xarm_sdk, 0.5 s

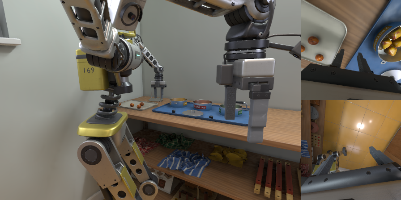R 376 -413 212, 0 0 -100, 0 -100 0, 110. L 161 570 79, -2 -10 -99, 96 -29 0, 41. Base. Camera 239 -756 332, -10 97 -20, 99 10 -4
right.set_servo_cartesian([376.1, -413.2, 211.9, -180.0, 0.0, 0.0])
right.set_gripper_position(850)
left.set_servo_cartesian([161.4, 569.9, 78.9, 179.7, 5.8, 73.4])
left.set_gripper_position(316)
base.move(0.0, 0.0, 0.0)

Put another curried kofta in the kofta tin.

right.set_servo_cartesian([376.1, -413.2, 212.0, -180.0, 0.0, 0.0])
left.set_servo_cartesian([45.7, 594.5, 66.4, 180.0, 8.1, 71.6])
left.set_gripper_position(329)
